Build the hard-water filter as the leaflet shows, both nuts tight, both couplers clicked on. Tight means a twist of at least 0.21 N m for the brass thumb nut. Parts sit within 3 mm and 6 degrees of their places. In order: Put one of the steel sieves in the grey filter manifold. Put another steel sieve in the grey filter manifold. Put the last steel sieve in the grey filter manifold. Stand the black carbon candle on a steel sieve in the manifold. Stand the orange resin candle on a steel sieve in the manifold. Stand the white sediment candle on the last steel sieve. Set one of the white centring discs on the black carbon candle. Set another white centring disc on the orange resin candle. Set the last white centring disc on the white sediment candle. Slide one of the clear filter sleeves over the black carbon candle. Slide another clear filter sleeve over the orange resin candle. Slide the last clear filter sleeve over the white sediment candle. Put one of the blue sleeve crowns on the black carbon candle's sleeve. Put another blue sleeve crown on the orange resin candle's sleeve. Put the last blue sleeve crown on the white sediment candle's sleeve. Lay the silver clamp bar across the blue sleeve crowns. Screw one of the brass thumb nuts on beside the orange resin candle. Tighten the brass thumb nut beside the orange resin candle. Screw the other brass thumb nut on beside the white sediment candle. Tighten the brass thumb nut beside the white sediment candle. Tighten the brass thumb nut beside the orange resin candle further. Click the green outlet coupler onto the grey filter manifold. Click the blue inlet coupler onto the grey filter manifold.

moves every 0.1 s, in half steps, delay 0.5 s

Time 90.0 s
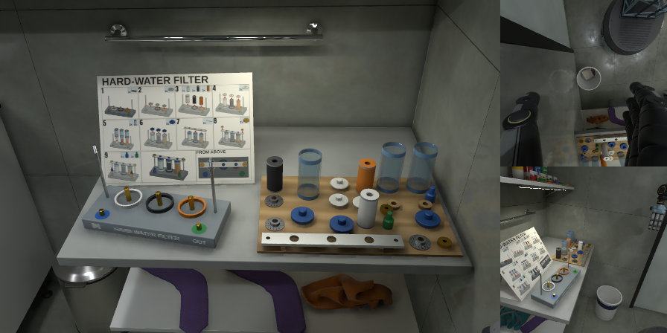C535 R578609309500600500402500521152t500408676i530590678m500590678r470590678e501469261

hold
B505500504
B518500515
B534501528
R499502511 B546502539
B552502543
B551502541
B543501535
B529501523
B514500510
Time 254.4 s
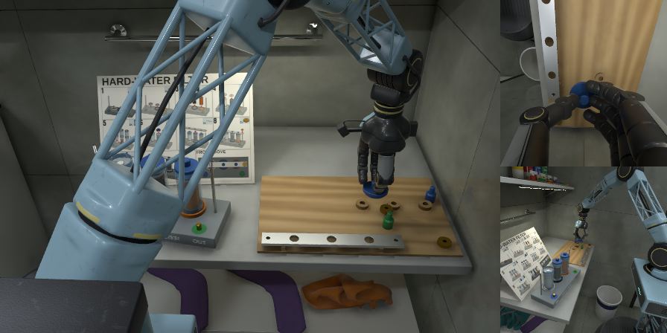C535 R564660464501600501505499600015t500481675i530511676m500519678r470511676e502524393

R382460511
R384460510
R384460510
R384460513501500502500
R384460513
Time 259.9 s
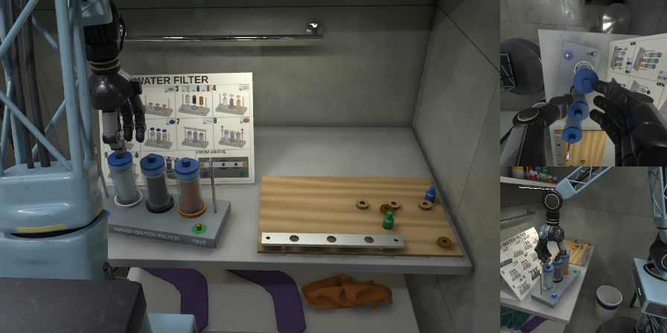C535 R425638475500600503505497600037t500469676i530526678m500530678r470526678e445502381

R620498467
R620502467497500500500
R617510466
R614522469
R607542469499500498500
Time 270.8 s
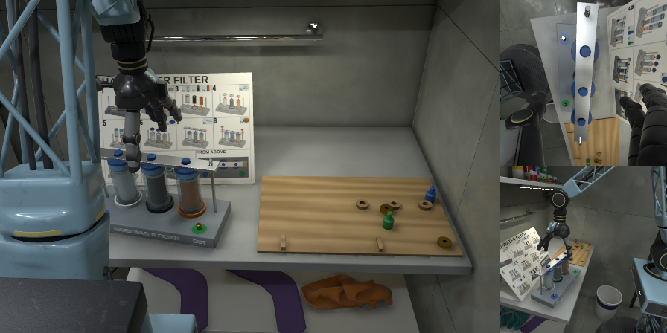C535 R437638473501600503523497597147t500414679i530609669m500584680r470616665e448501378

R558498499498490501500t500509500m500491500
R586496497498486501500t500510499m500490499
R607496498500482500500t500509499m500490499
R614496497500480500500t500508499m500490499
R617496497500480500500t500507500m500490500
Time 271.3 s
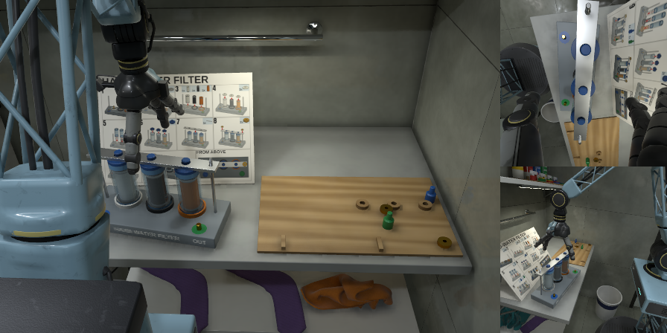C535 R439638473502600502522497598152t500409677i530625657m500588679r470623658e448501378

R618500499500482500500t500507500m500489500
R617512497499482498500t500507500m500489501
R613526496499482498500t500507499m500489500
R610536498499480498500t500508499m500489500
R610538498500480500500t500508500m500489500
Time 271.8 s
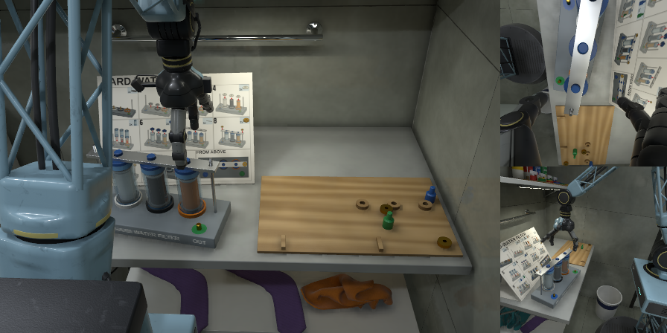C535 R463637472500600502507498600125t500423676i530625657m500572678r470623658e455501377

R608540497500482500500t500508500m500488500
R611540497500482497500t500509500m500488500
R610540498500482497500t500509500m500488500
R610538498499482498500t500510500m500488500e568532520
R610538495500482500500t500509500m500488500
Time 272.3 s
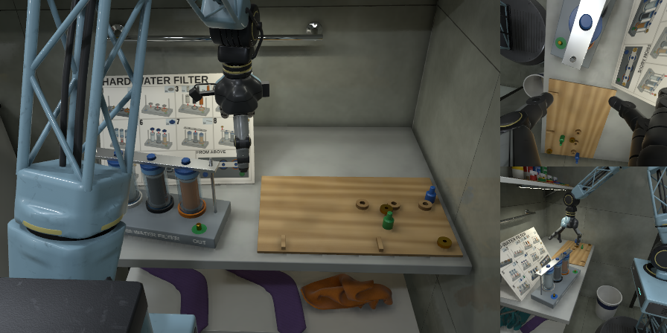C535 R492642472500600501489499599098t500434676i530625657m500555678r470623658e466504381

R610540495502482499500t500509500m500495500
R608540497500482497500t500510500m500495500
R610540498500482497500t500511500m500496500
R610540498500482500500t500512500
R610538495500482500500t500512500
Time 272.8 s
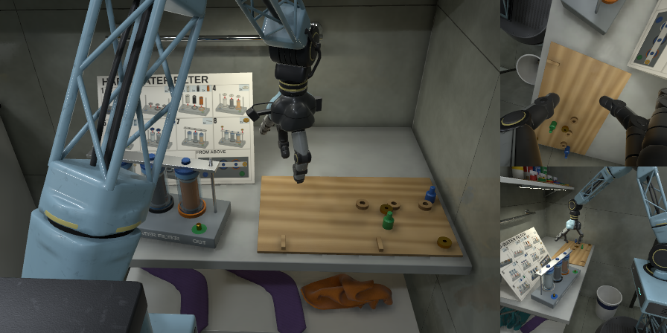C535 R521653471500600500472500596068t500446676i530625657m500538678r470623658e482511388

R608538497500480497500t500502499i500499501m500495499r500501499
R608540497500480497500t500509497i500496503m500484495r500498501
R601544497500482497500t500502500i500499500m500501500r500501499
R590548499502486499500t500504500i500501499
R562546501502490499500t500502501r500503497
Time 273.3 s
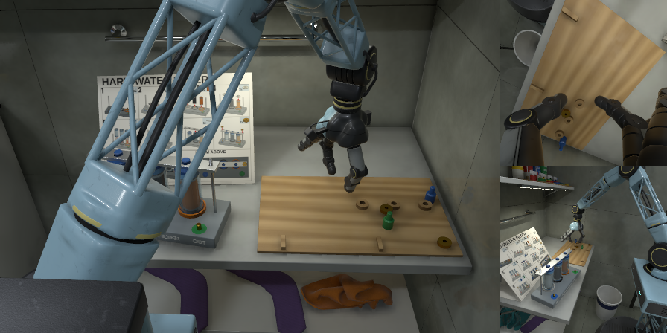C535 R550663470499600500456500590046t500460676i530625657m500530678r470623658e500522392

R536540499r500505496
R513528500500498497500
R503512500
hold
hold
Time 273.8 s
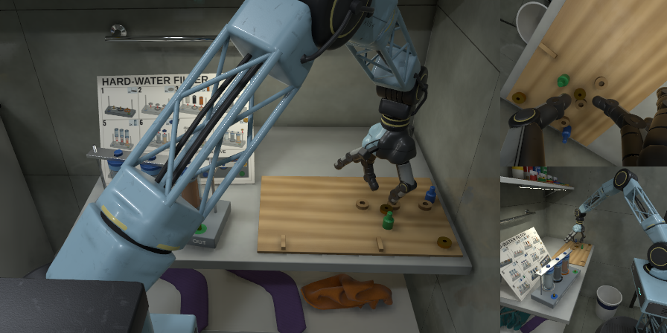C535 R575674470499600500443500582037t500467675i530624657m500528678r470621660e518537394

hold
hold
R498518501501498502500
R498536501
R498540501
R498528501
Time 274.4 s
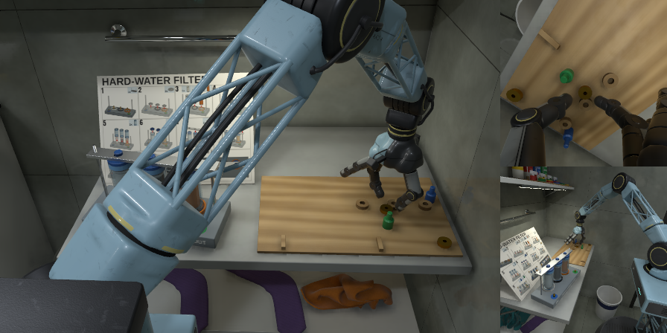C535 R579679470500600500442500581038t500468675i530625657m500529678r470623658e522542396

R497514500
R500506500
hold
hold
Rt500502500m500497500r500501499
Rt500506500m500494500
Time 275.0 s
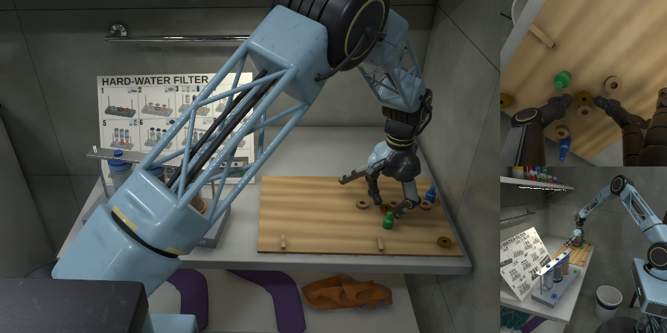C535 R578686470500600500441499581038t500468675i530625657m500529678r470623658e524545397

Rt500509500m500490500
Rt500503500i500499501m500496499
Rt500508498i500494505m500488496r500498501
Rt500512496i500493506m500482493r500494505
R498494501t500513496i500492506m500482494r500492506
R498476501t500513496i500492506r500493505
R486452499500492500500t500513496i500492506m500483494r500496503
R461432496500476500500t500511497i500492505m500485495r500499501
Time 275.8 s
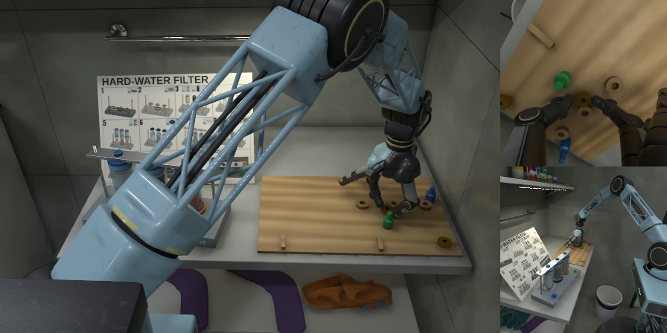C535 R578686470500600500441500581027t500473676i530625657m500524678r470623659e524546397

R431430497500456500500t500509497i500492505m500487496
R407438496500440500500t500510497i500492505m500485495
R392448495500432500500t500512496i500492505m500483494r500499500
R387450494498428501500i500492505m500482494
R387448494498428501500t500513496i500493503r500499500
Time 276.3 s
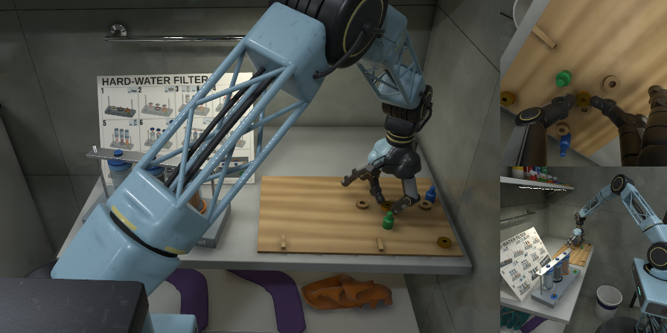C535 R577682470500600500439500579024t500475675i530613666m500522677r470608670e522543396

R387450494498428501500r500495503
R387450494498428501500i500497501m500482493r500493504
R385450496498428501500i500498501m500481493
R388450496500428503500
R388450496500428503500r500497501
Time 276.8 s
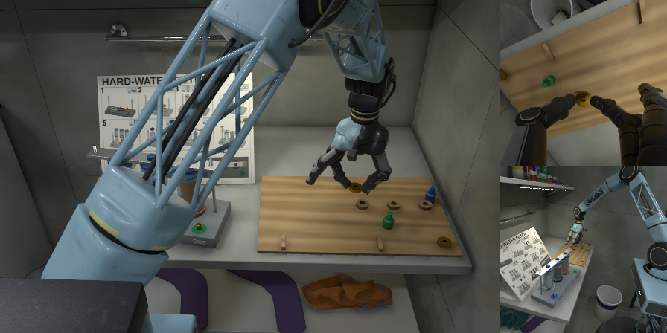C535 R554666469501600501408500539024t500475675i530601674m500522677r470607671e511527387

R387450494498428501500
R385452496498426501500r500497501
R385454496498426501500r500496501e473478473
R388456496498428501500
R394460496498434501500
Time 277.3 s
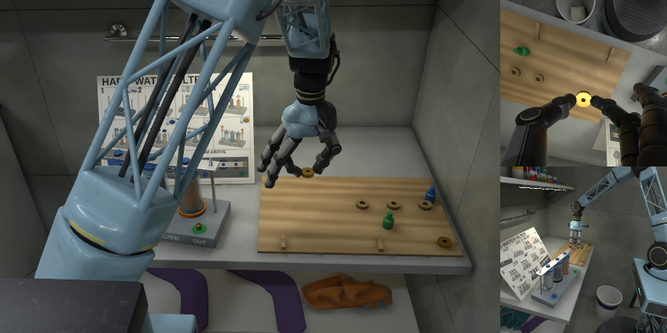C535 R525653468501600501403501474023t500475675i530595676m500522677r470601674e500515378

R402464497500440503500
R418476497500448503500
R435488496498456501500
R449500498498468501500
R464506501500478503500
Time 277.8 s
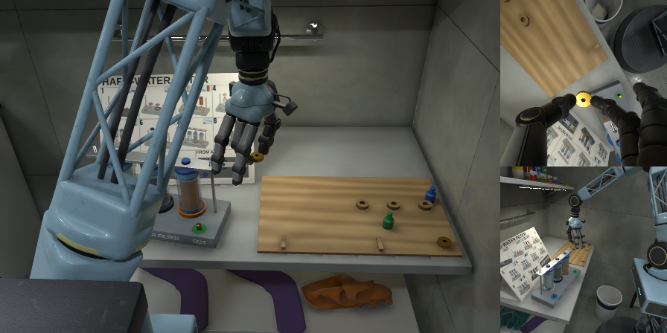C535 R495641466501600500440501420023t500475675i530595676m500522677r470595676e491507370

R480506501500488503500t500511497i500499500m500484495r500500501
Rt500506498m500490497r500499501
R497500500t500505498m500493498
R500500500500500500500r500499500
hold
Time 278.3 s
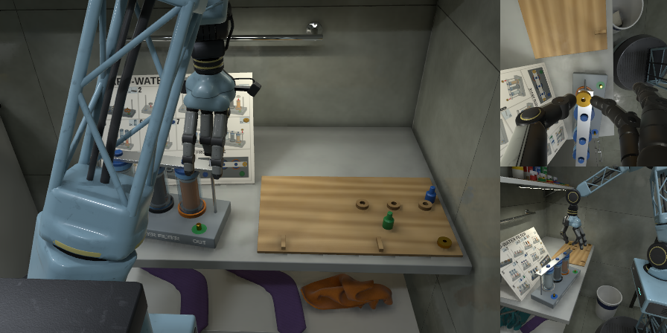C535 R475636465501600500480500402023t500475675i530595676m500522677r470594676e486505368

Rr500501500
hold
hold
R497504497
R496508495
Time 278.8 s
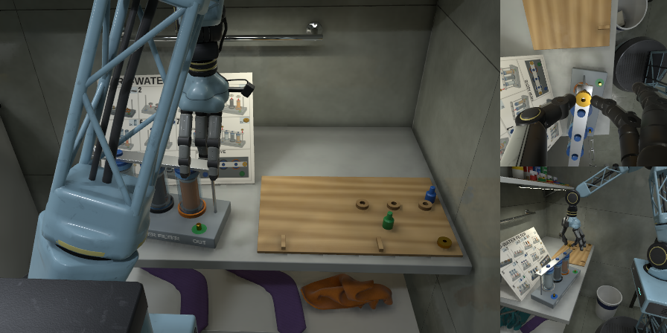C535 R473637465500600500485500401025t500474675i530594676m500523678r470594677e487505369

R497512497
R500514497
R502516499
R500516500
R500516500
R500514500
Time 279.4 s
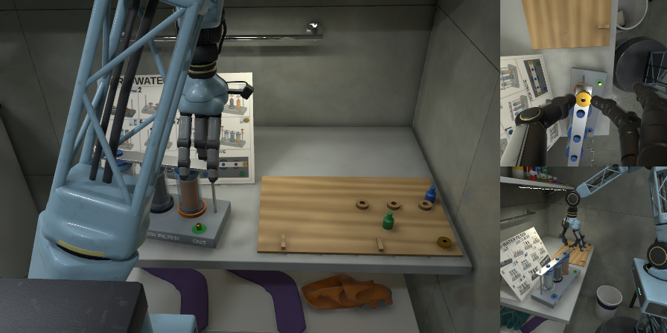C535 R472638465500600500485500401025t500474675i530594676m500523678r470595677e487506369

R500508500
hold
hold
R500500500500518500500
R500500500500542500500
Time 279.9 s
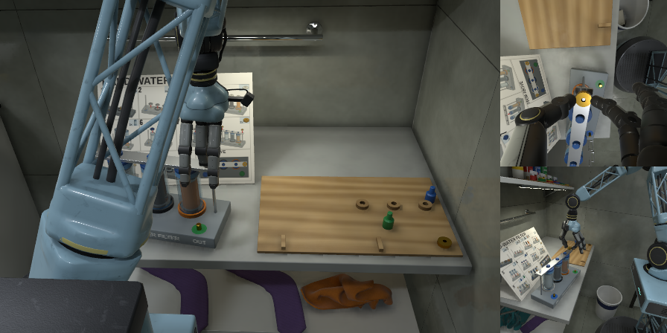C535 R472643465500600500485500401025t500474675i530594676m500523678r470595677e488507371

R500500500500566500500i500501500m500490497
R500500500500584500500t500507498m500488496
R500500500500594500500t500509497m500486495
R500500500500596500500t500510497m500484495
R500500500500594500500t500512496m500483494
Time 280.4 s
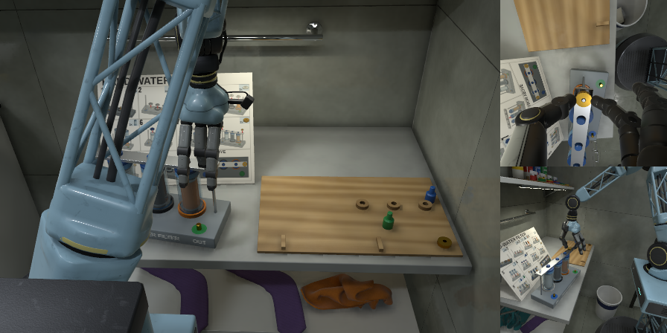C535 R472643465500600500477500403025t500475675i530594676m500523678r470595677e488507372

R500500500500594500500t500513496m500481493
R500500500500594500500
R500500500499596498500
R500500500500596500500
R500500500500594500500
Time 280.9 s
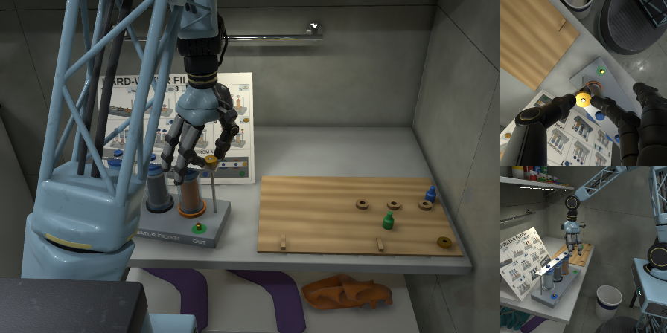C535 R472643465499600500415500448024t500475675i530595676m500522678r470595677e479504373

R500500500500592500500
R500500500500592500500
R500500500500590500500
R499500498500590500500
R500500500500590500500
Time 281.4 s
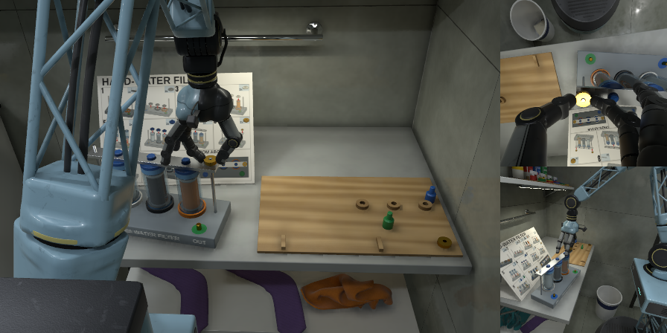C535 R472643465500600500405500531023t500475675i530595676m500522678r470595677e471502374

R500500500501590502500
R500500500501590502500e490498500
R497500500500590500500
R497500500500590500500
R498500501500590500500
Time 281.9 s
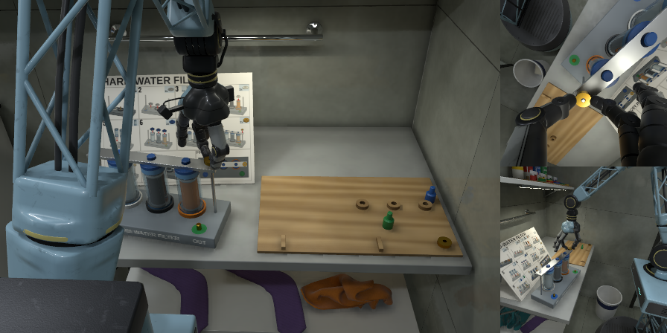C535 R473643465500600500458500591023t500475675i530595676m500522678r470595677e465502375

R500500500500592500500
R500500500502592499500
R500500500502590499500
R500500500500590500500
R500500500500590500500
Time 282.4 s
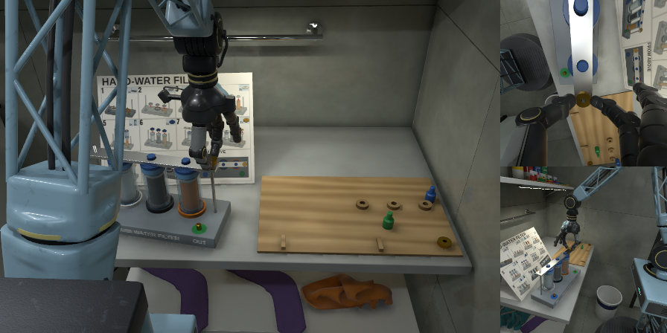C535 R473643465500600500538500593023t500475675i530595676m500522678r470595677e461501376

R500500500502590499500
R499500498502590499500
R500500500500590500500
R498500501500590500500
R498500501500590500500
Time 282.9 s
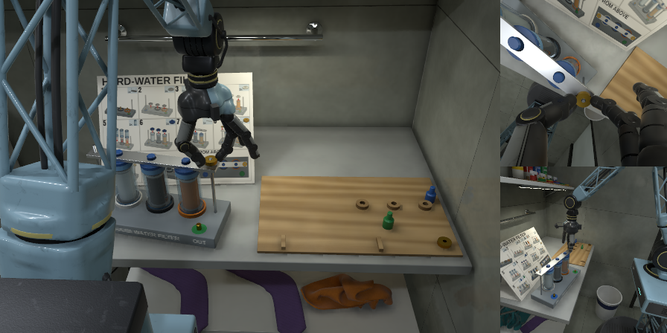C535 R473643465500600500594500535023t500475675i530595676m500522678r470595677e456501377

R499500498500590500500e490500503
R500502500500590500500
R500500500500590500500
R497500500500590500500
R498502501500586500500
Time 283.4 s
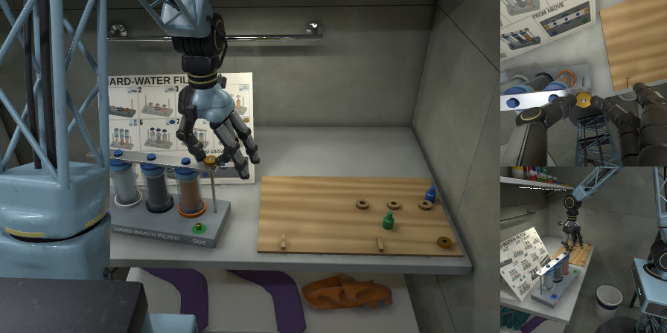C535 R472643465500600500589500455023t500476675i530595676m500522678r470595677e452501378

R498500501499568498500
R500500500499546498500
R500500500500528500500
R500500500500516500500
hold
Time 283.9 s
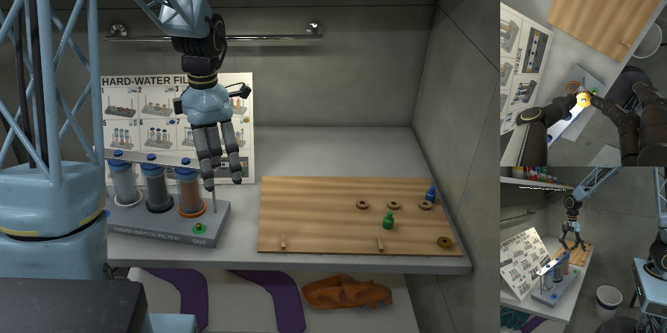C535 R472643465500600500528500404023t500476675i530595676m500522678r470595677e448501378

hold
R499502498500498500500t500509497m500484494
R500502497500496500500t500504499m500494498
R500502497500492500500t500499500m500501500
R500502500500486500500
